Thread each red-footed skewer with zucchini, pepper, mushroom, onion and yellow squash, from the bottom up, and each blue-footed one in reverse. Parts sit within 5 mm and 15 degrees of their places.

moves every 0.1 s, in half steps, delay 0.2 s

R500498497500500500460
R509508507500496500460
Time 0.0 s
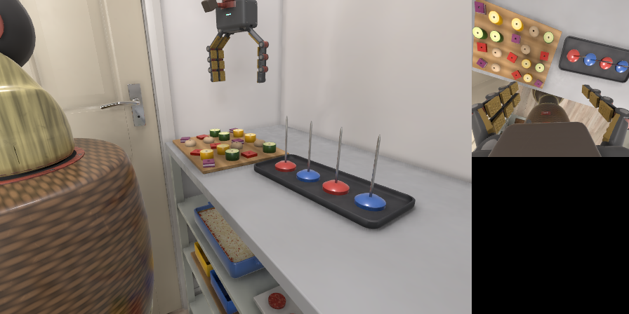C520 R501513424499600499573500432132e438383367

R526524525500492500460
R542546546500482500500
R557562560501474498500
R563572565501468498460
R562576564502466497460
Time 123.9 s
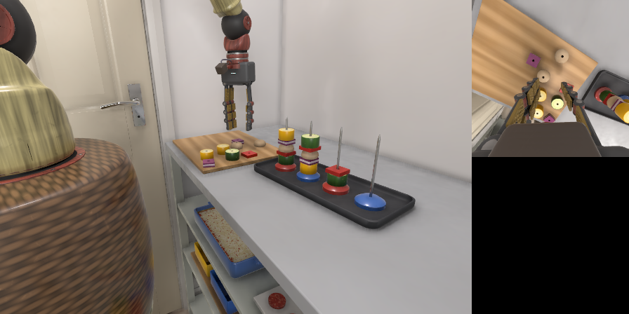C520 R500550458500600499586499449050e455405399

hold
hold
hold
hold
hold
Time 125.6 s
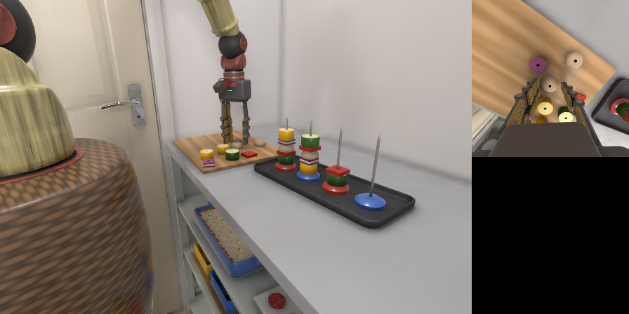C520 R499561459500600500586500449050e459411405

hold
R500496497
hold
hold
hold
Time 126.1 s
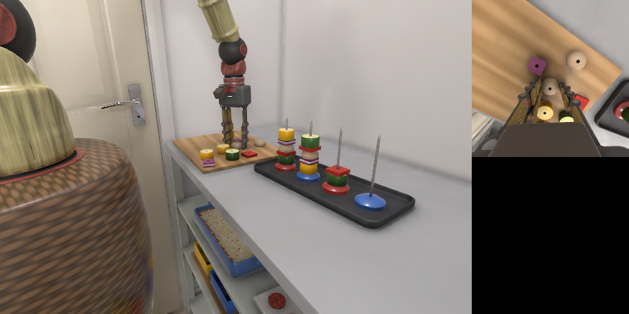C520 R499563459500600500586500449041e459412405

R500496497500500500497
hold
hold
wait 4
R500468497
R503438492
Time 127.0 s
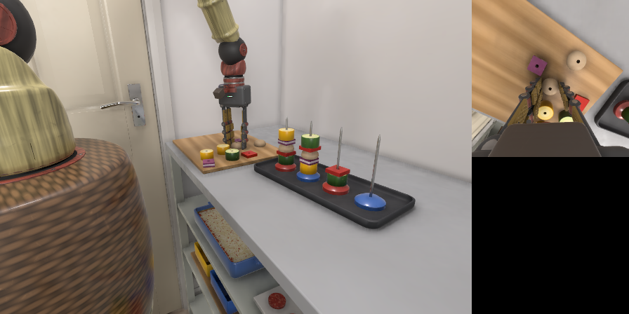C520 R499563459500600500586500449039e459412406

R516408477502502501500
R528402455502506501500
R542402441500512500500
R549410429499516502500
R554420423499518502500
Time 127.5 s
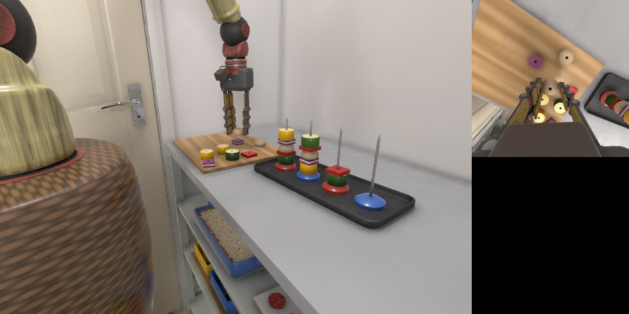C520 R503545454500600501585500447038e455401393

R557426418499518502500
R562438412498518499500
R566450407498518499500
R568468401497518500500
R569484399497518500500
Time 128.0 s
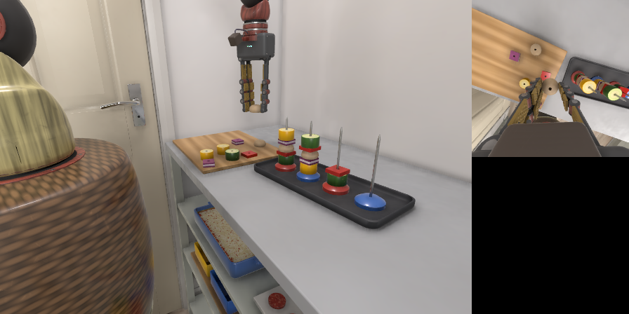C520 R517527434500600501576501435038e454393378

R571494398497518500500
R573498397498518499500
R572498396498518499500
R571498398498518499500
R569502399498518499500
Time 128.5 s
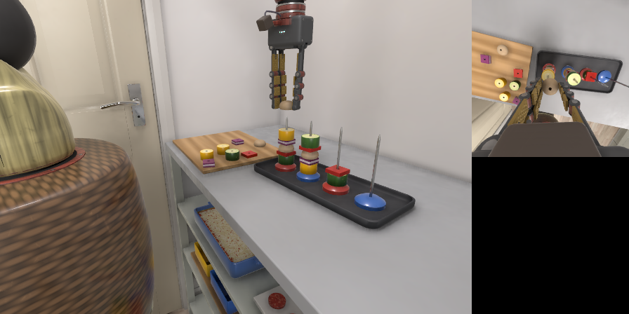C520 R534524409499600501564501424038e460393369

R567506402498516499500
R557510415498512499500
R544510435
R523506465
hold
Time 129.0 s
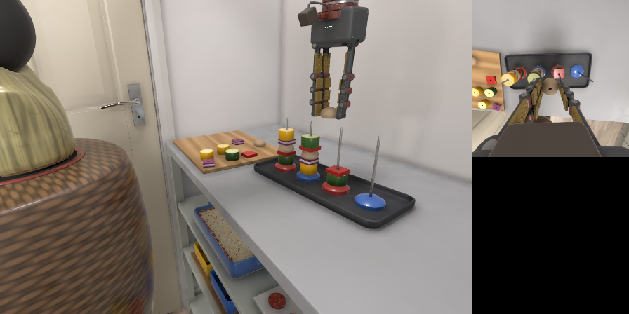C520 R551526386499600501554502416038e469396361

hold
hold
R497498498498500499500
hold
hold
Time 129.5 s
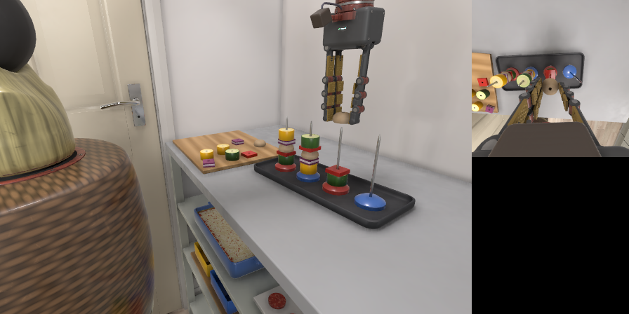C520 R553527384500600501554501416038e470396361

R496506502
R496514502
R496520502
R497522500
R497538500
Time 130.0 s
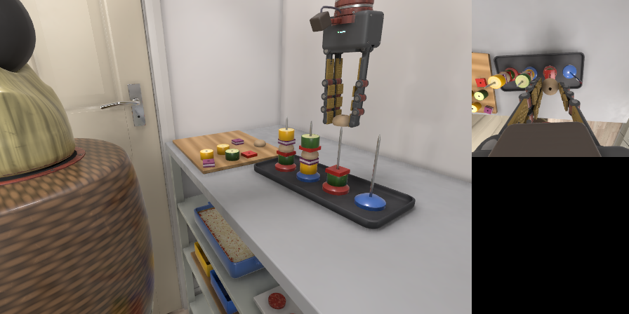C520 R553529383500600500554500416038e471397361

R496556499
R497574500
R498582499500500500513
R497572500
R497550500
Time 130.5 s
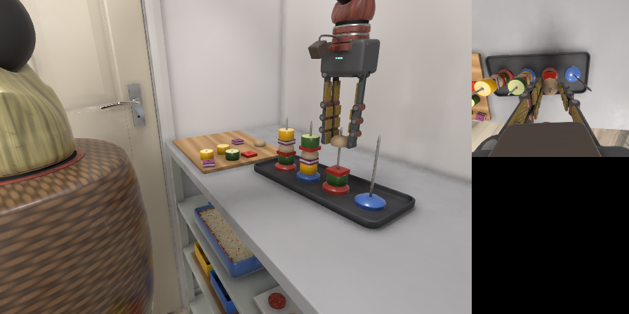C520 R553543384500600500554500416038e479404364

R497522500
hold
hold
R496496499
Re509496505
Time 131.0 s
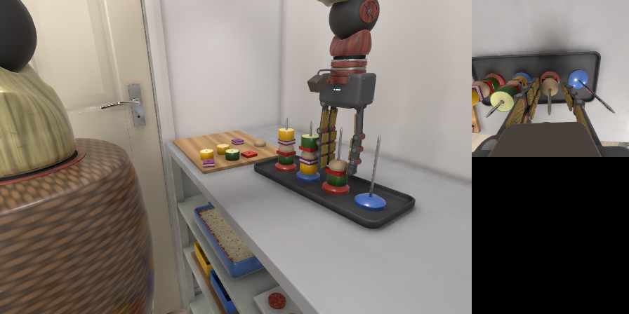C520 R553553384500600500554500416051e482408364

hold
hold
hold
hold
hold
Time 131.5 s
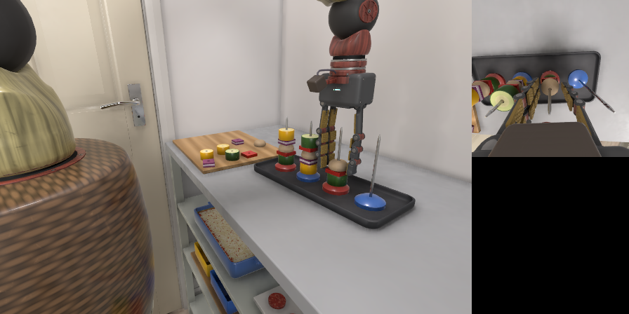C520 R553553383500600500554500416051e483407364

hold
R494496501
hold
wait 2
R497466500
R497434500
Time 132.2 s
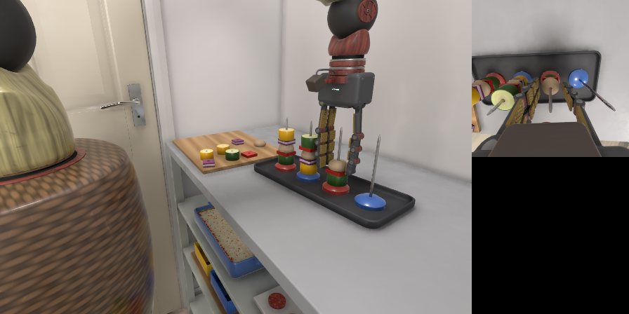C520 R552553384500600500554500416051e482407365

R497398500
R493386502500500500490
R484388523
R469404549500502500500
R452438580
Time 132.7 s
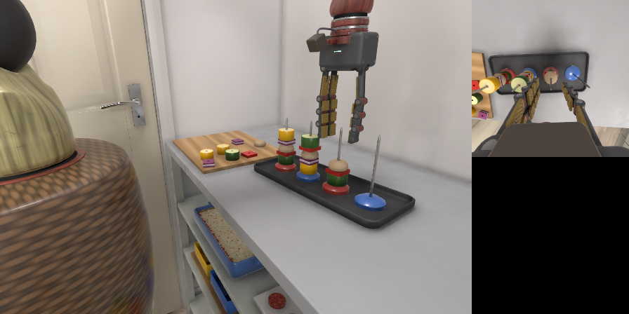C520 R552533384500600500554500416051e474399362

R440466598500502500500
R434490606500502503500
R434494606502504501500
R435496604
R435498604502502501500
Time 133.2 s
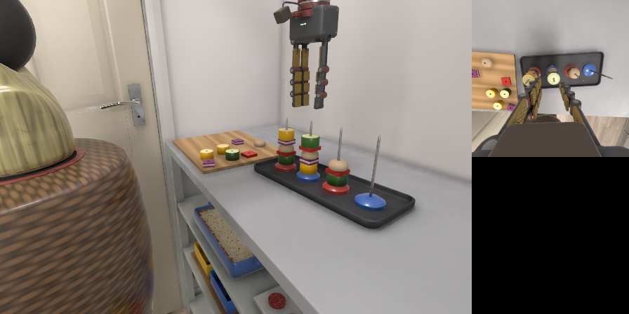C520 R538522409500600499552499414041e461392370

R434506603502502501500
R435516604
R438528601502502501500
R440540598502504501500
R443550595
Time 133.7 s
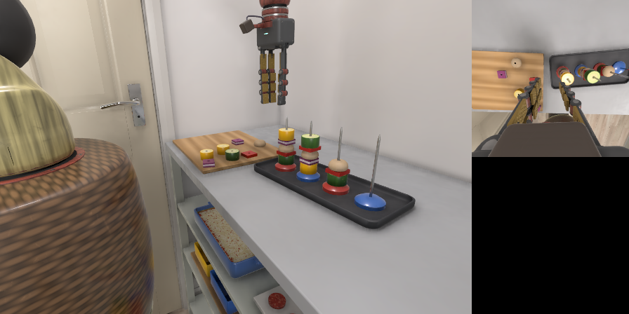C520 R522525435501600499550499413041e456394381

R442556592504502501500
R445560589504502501500
R446564587
R447568586502502501500
R451568581502502501500
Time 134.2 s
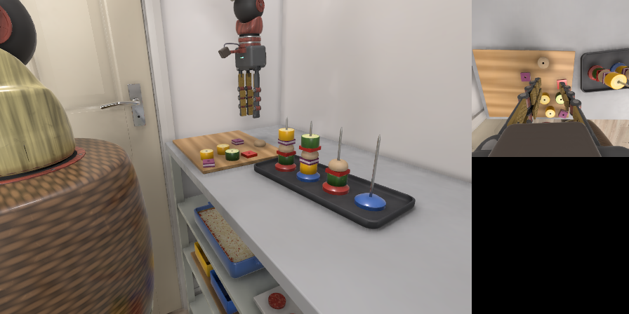C520 R508539459500600499548499412041e456402397

R460564563
R474554543
R488532518
hold
hold
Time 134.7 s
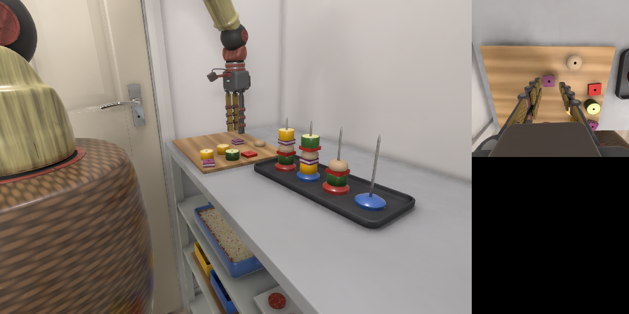C520 R500554473500600499547499412041e457412410

R500498497
hold
hold
hold
R502498494
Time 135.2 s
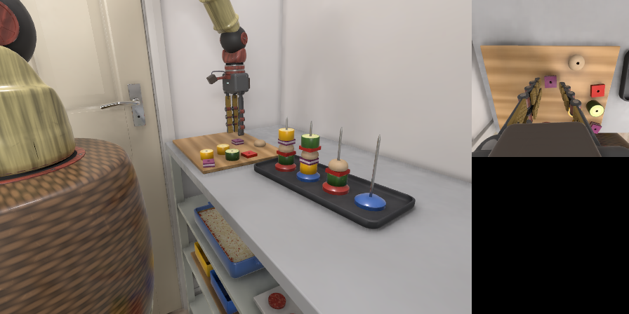C520 R500554473500600500547500412041e457412410

hold
hold
R501496498
hold
hold
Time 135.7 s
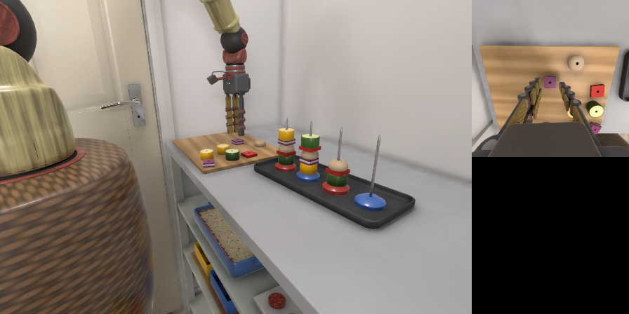C520 R500555473500600500547500412041e457412410

R500512497
R500528497500500500487
R498540496
R498534499
R500520497
